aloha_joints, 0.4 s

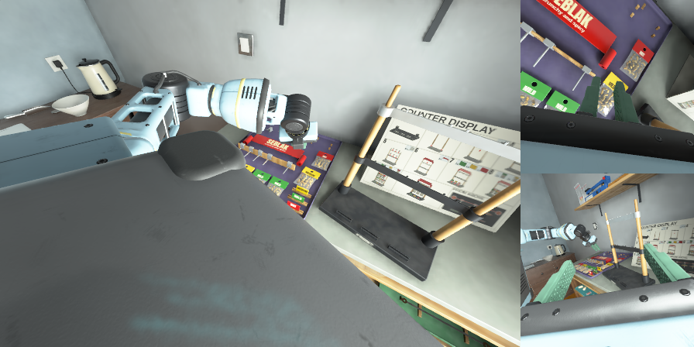R joints -4 46 29 109 146 -69 106, 361 -366 294, 40 90 19, 92 -40 0, 101. L joints 94 63 -92 110 53 -75 -83, 524 370 160, 49 21 -85, 64 -74 19, 21. Torso joints 502. Base. Head 50 47. Camera 83 60 577, 44 52 -74, 77 -64 0
[1.646, 1.092, -1.598, 1.917, 0.932, -1.302, -1.440, 0.19, -0.073, 0.810, 0.505, 1.897, 2.547, -1.204, 1.848, 0.92, 0.502, 0.000, 0.000, 0.000, 0.874, 0.827]

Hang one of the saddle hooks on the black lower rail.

[1.645, 1.093, -1.598, 1.913, 0.933, -1.299, -1.444, 0.19, -0.073, 0.811, 0.504, 1.902, 2.544, -1.198, 1.850, 0.92, 0.502, -0.004, -0.039, 0.111, 0.872, 0.827]
